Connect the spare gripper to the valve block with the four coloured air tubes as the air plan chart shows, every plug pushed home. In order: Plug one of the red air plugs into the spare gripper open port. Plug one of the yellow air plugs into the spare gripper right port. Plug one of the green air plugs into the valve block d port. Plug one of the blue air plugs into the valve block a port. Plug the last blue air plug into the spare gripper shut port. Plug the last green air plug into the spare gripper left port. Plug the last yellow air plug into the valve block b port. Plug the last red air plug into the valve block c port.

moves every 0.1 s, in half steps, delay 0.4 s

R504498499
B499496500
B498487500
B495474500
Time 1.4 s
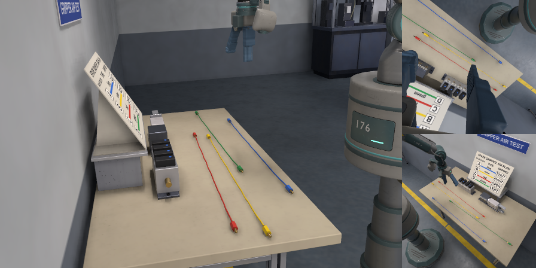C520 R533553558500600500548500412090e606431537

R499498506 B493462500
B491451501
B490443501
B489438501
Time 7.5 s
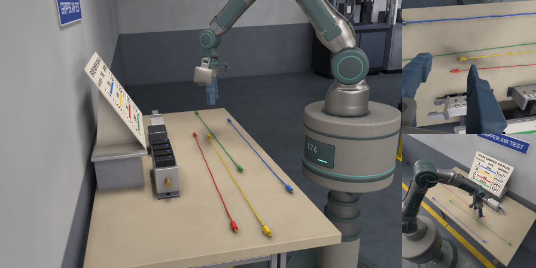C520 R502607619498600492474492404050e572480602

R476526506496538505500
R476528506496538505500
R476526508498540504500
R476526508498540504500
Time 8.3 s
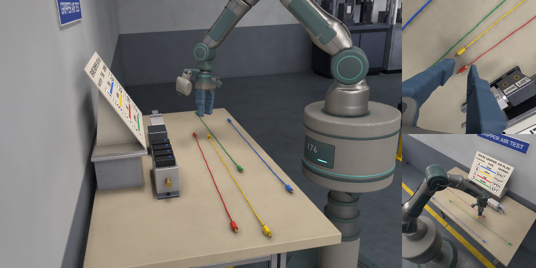C520 R491619622490599491426486434030e562489606

R484522505499538506500
R488520504499538506500
R490516503499536506500
R494510502500528503500
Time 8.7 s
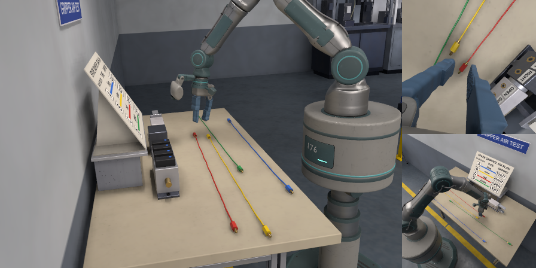C520 R487625624486599492413484454030e559492607

R498506501501518502500
R500502500501510502500
hold
hold
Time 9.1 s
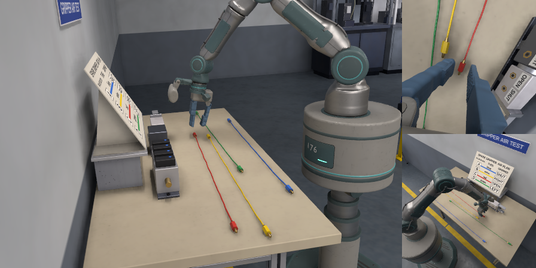C520 R483630625481598496403480483030e556495607

hold
hold
hold
hold
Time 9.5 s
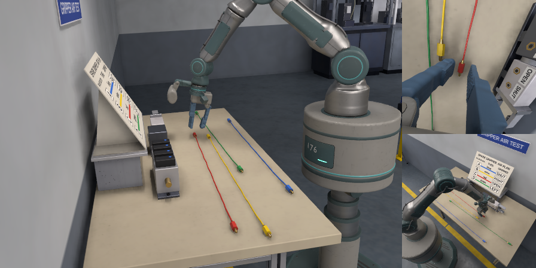C520 R483631625480598498403480489030e556495607

hold
hold
R504494499
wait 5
R504496499
hold
hold
hold
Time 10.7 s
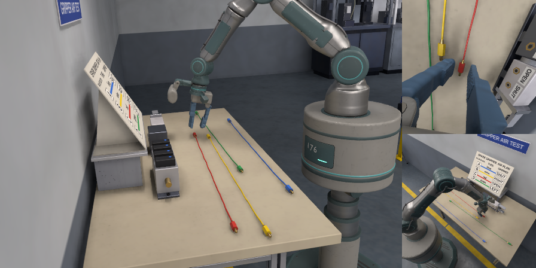C520 R483630625480598498403480489030e556495607

R501520502498496501490
R501540504500494503500
R502546506
R504538502501498502500
R504528499
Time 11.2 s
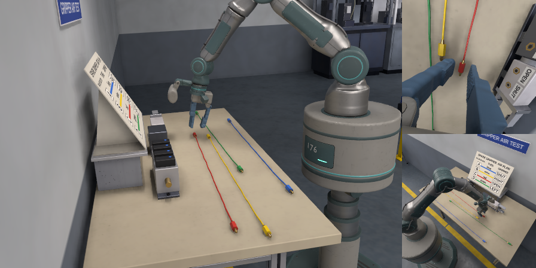C520 R483631625480598498403480489030e555496608

R504520499
R503508500
hold
R503500500500500500500
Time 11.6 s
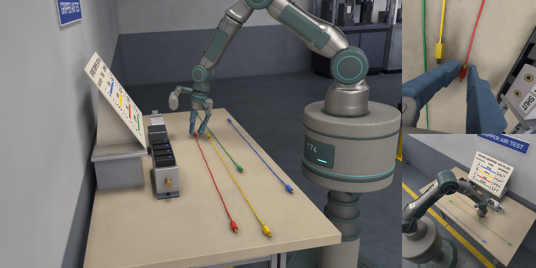C520 R483640626479598497403479486020e551501609

R503500500500500500480
hold
hold
hold
hold
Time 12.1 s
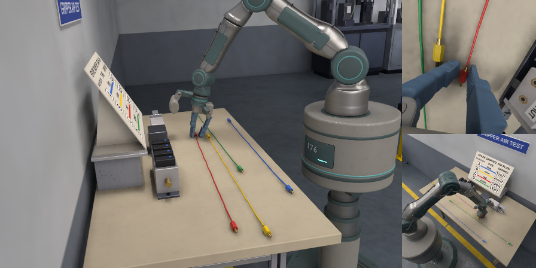C520 R483642626479598497403479486020e551502610

hold
hold
hold
R503494500
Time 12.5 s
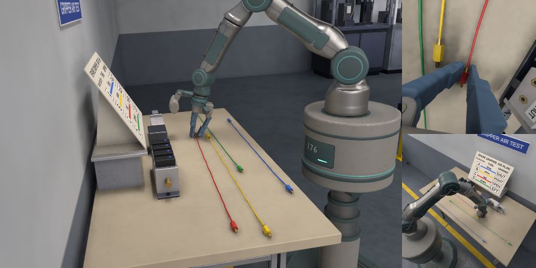C520 R483642626479598497403479486012e551502610

R503486500500496500500
R502468499500486500500
R500450497500476500500
R499438496500468500500
R499440496500464500500
R497452492500462500500
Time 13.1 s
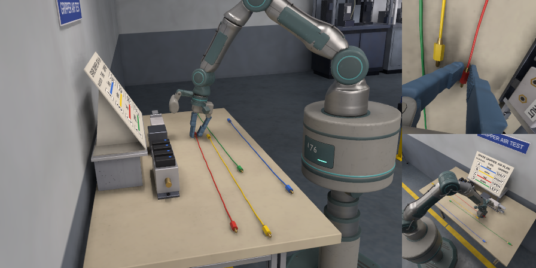C520 R483641626479598496404479484012e552500610

R495468491500460500500
R494482492500460500500
R494492492499460498500
R494498492500460500500
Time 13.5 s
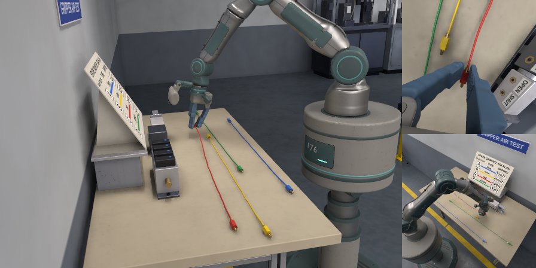C520 R483629625480598492410479461012e556495609

R494498492500462500500
R495496491498462501500
R495496491498462501500
R495498494500462500500
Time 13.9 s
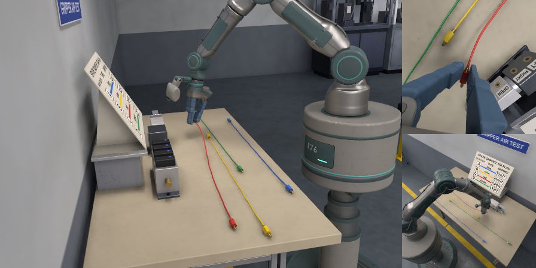C520 R481626624484598487425479437012e555497609

R495498494500460500500
R494498492500460500500
R494498492500462500500
R494500492500462500500
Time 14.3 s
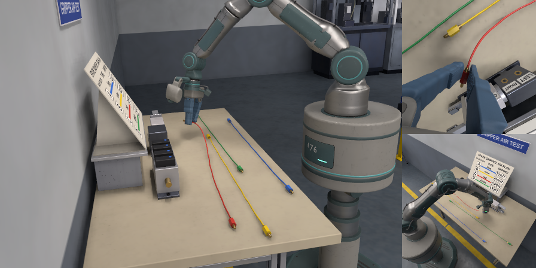C520 R479626622488598482446479418012e553499610

R492506493500462500500
R485512494500462500500
R478514492500462500500
R471514489500462500500
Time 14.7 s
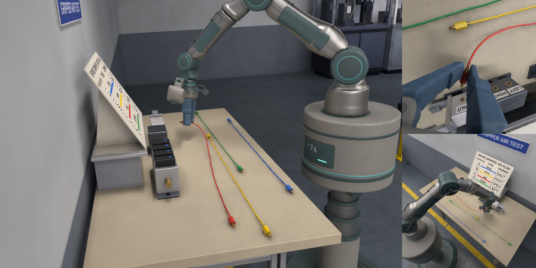C520 R477627621493598480469479407012e551502610

R468510492501464502500
R471506492500474503500
R478502494500484503500
R488498497500492500500
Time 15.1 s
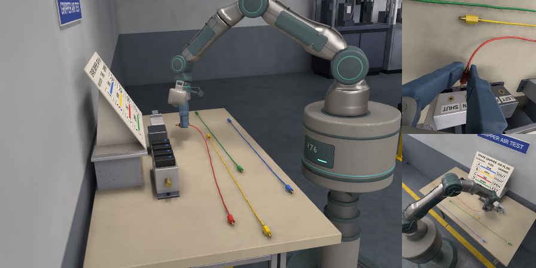C520 R473630619500598479500479402012e545510610

R493496498
hold
hold
hold
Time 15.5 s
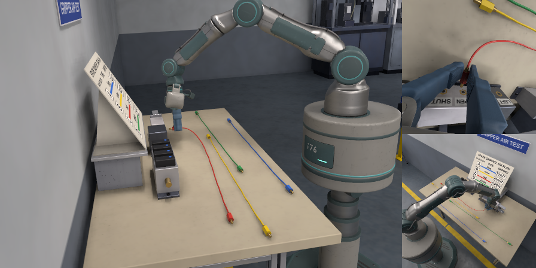C520 R467632618503598479517479404012e542515609

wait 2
R501500492500498500500
R501502484
R500500487
hold
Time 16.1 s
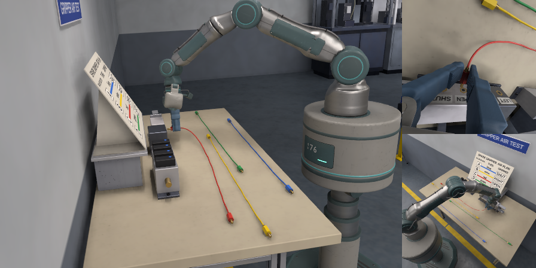C520 R466631618503598479517479404012e541516609

R500496500
R497496500
R495498496
R493496498
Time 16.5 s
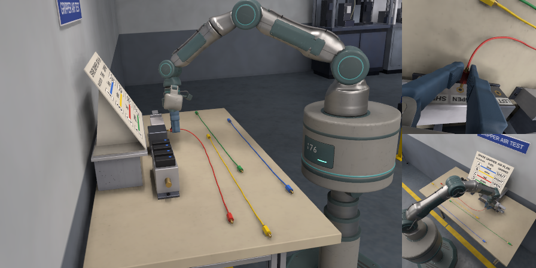C520 R466632616504598479518479404012e541516608

R493496498
R493496498
R492498496
R489498496
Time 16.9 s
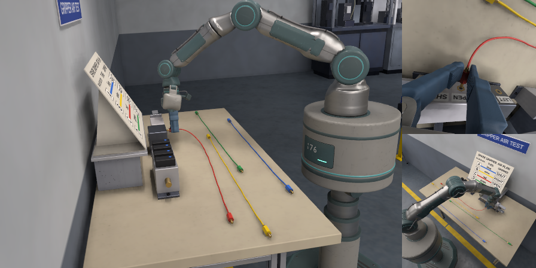C520 R464632615504598479518479404012e540518608

R486498495
R484498495
R482498496
R482498496
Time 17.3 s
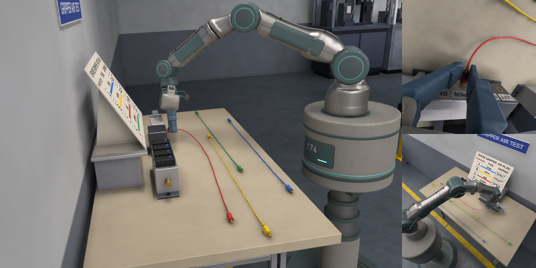C520 R463632615504598479518479404012e539519607

R485498497
R490498497
R494498499
R500498500
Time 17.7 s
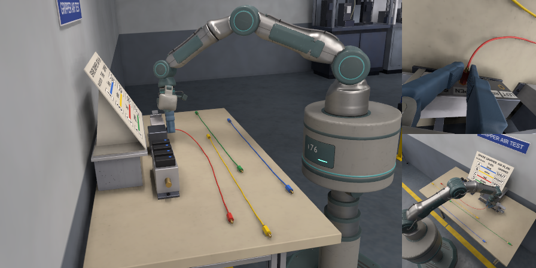C520 R460632615505598479518478404012e538522607

R504498499
R507498499
hold
hold
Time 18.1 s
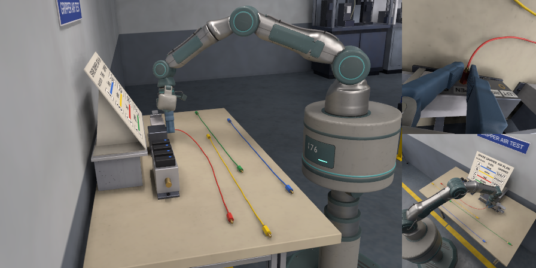C520 R460632615504598479518478404012e538522607

R507498499500500500510
R507496499500500500508
hold
hold
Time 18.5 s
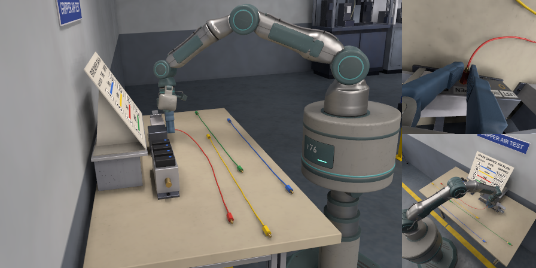C520 R460632615503598479518479404012e538521607

hold
hold
R503494500
R503488500
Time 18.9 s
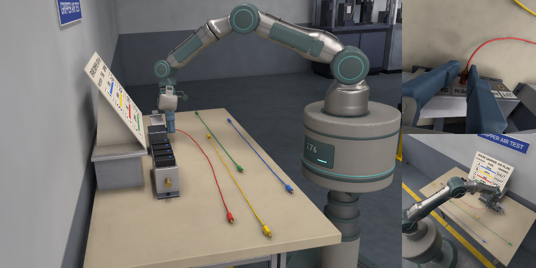C520 R461632615504598479518479404020e539520607

R507476502
R514468502
R527468502500508500500
R539474505500520500510
R550480506500530500500
R555488506500534500500
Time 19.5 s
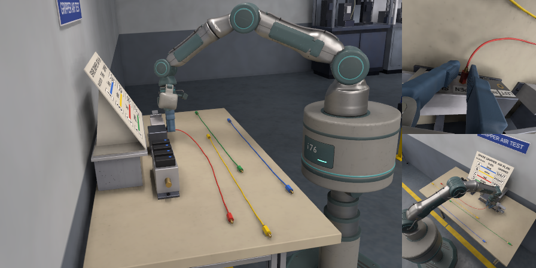C520 R462629615503598479518479404020e540517607

R552494502500536500500
R550496502499536498500
R541498501499538498500
R534498499500538500500
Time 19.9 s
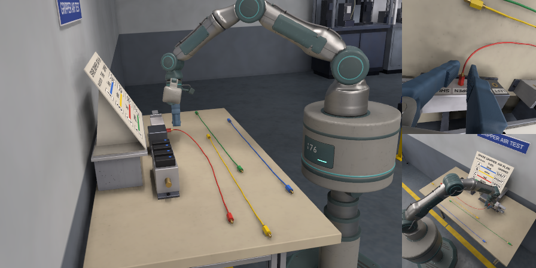C520 R470625616500598479502479402030e547506608

R529496498502536499500
R529496498500536500500
R527496499500538500500
R529498498500538500500
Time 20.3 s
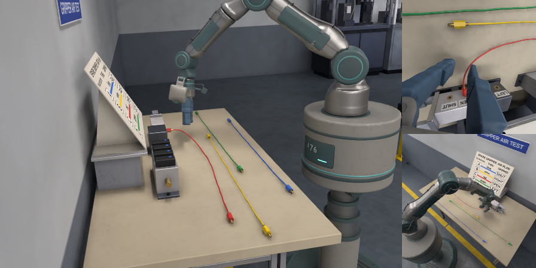C520 R479625617494598479475478406030e553499608

R526496498500536500500
R527498499500536500500
R527498499500536500500
R529498498500538500500
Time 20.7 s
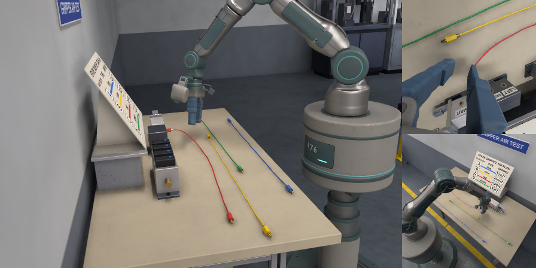C520 R484625617489598482450479416030e557494607

R527500499501538502500
R527504499500536500500
R527508499500536500500
R524514499502538499500
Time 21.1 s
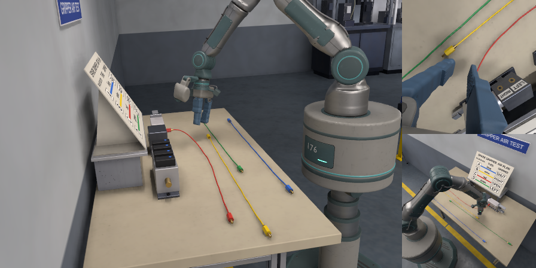C520 R490625616485598485430479432030e561490606

R522516498502538499500
R519516498500536500500
R516514501500532500500
R511510501500526500500
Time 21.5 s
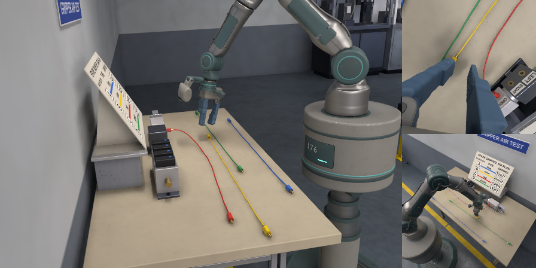C520 R495627616481598490414478454030e563488605

R506504501501516502500
hold
R504498499
R503498500500500500500
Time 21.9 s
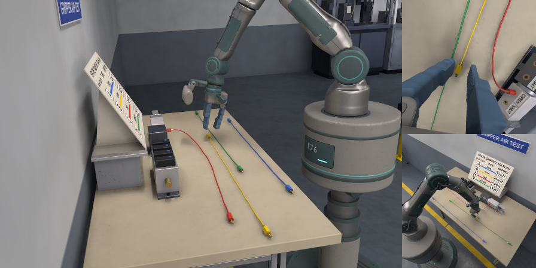C520 R498630616480598495405479478030e562488604

hold
R502498499
hold
hold
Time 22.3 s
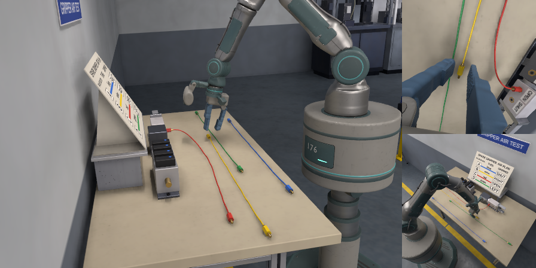C520 R499631616479598496404479482030e562488604

hold
R501516507500500500490
R498536517502502499500
R499544516
R501538507
R504528502500500500500
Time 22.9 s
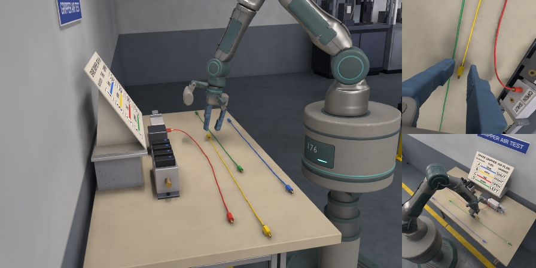C520 R498632617479598496404479482030e561489604

R503520500
hold
hold
R502502499498500501480
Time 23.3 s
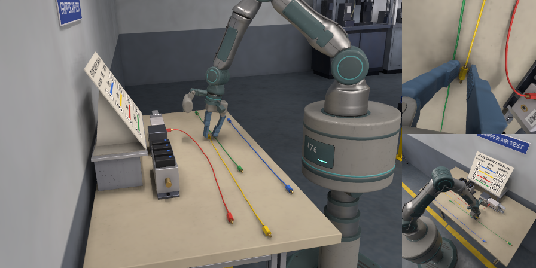C520 R498640619480598497404480483020e557494606

R502502499
hold
hold
hold
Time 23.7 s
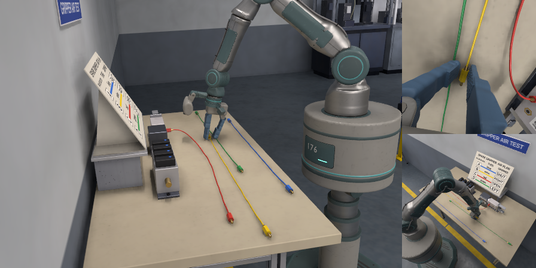C520 R498642619480598497404480483018e556495607

hold
R502496499
R502488499500496500500
R500468497500486500500
R501450494500476500500
R497440492500470500500
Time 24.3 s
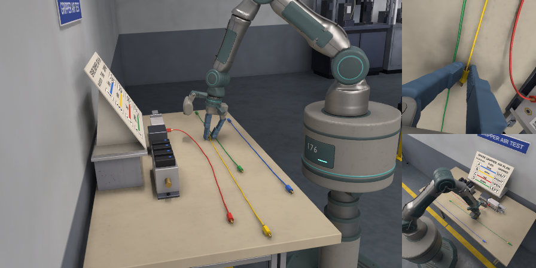C520 R498642619480598496404479483012e556495607

R491440489500464500500
R486452485500462500500
R484468482500462500500
R483482481500462500500
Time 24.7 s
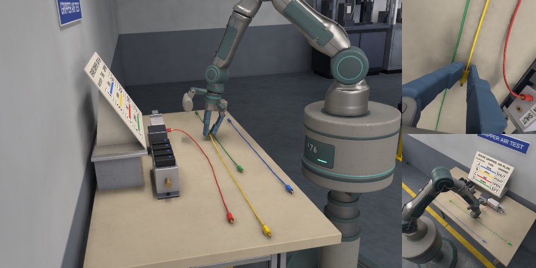C520 R498635618480598494406479472012e560491606

R481492482498460501500
R481496482498460501500
R481496482500462500500
R483496481500464500500
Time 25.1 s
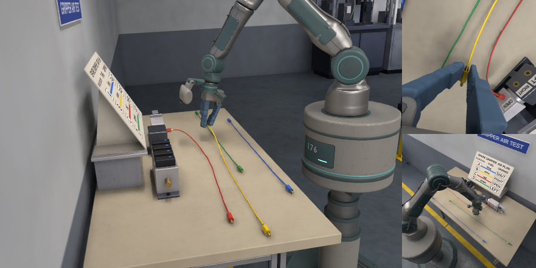C520 R495627616482598490416480450012e562488605

R483498481500462500500
R483498481498462501500
R483498481498462501500
R483498481500462500500
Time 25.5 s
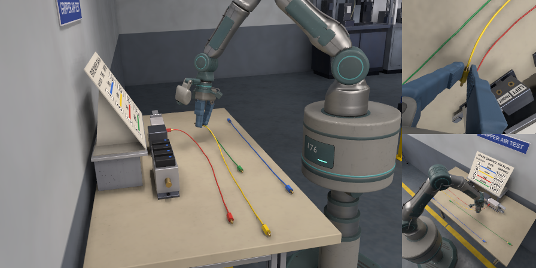C520 R490626612487598485436480426012e558491604

R481498482500462500500
R481502482500462500500
R479506483498462501500
R475510484498462501500
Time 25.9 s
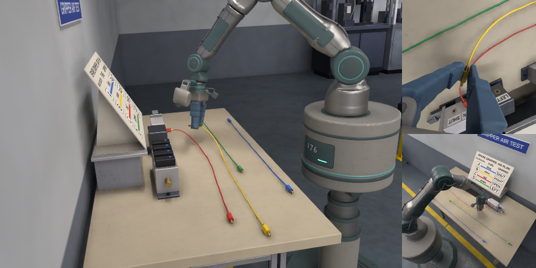C520 R485627608491598481460479411012e555495603

R471514485501462502500
R467514487501464502500
R466512488500466500500
R469506493500474500500
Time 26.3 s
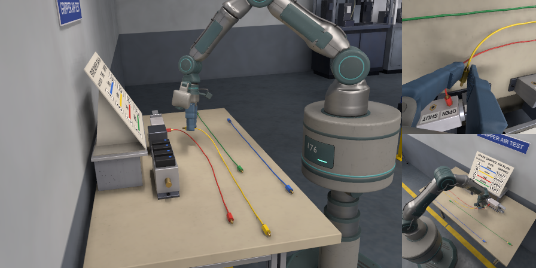C520 R480628604497598479486479403012e550500602

R478502494501484502500
R486496495
R495496496
hold
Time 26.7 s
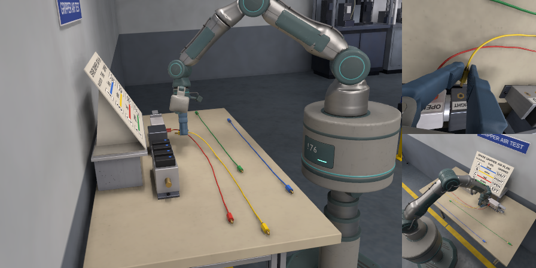C520 R473631602503598479512479403012e544508600

R502498499500498500500
hold
hold
hold
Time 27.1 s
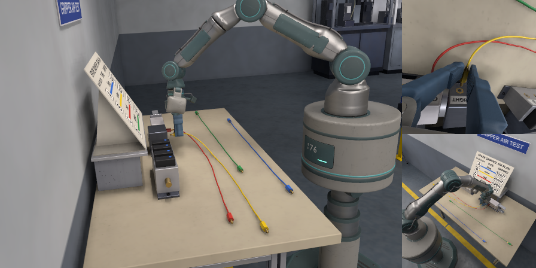C520 R470631601503598480516480403012e543510600

R496496498
R489496496
R486498495499498498500
R488498497
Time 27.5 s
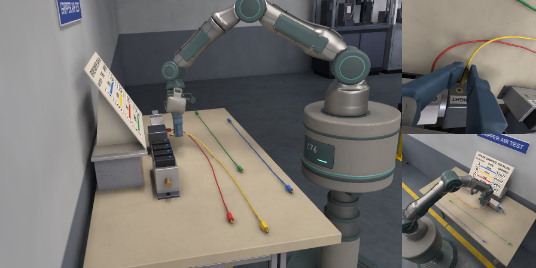C520 R470632601503598480517480404012e543510600

R492496499500500500500
R493496498
R492498496
R489498496
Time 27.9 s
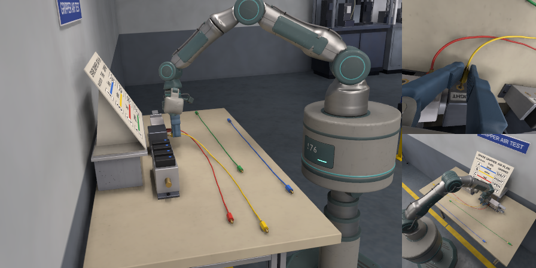C520 R467632600504598479518479404012e541513600

R486498495
R484498495
R484498495
R481498495
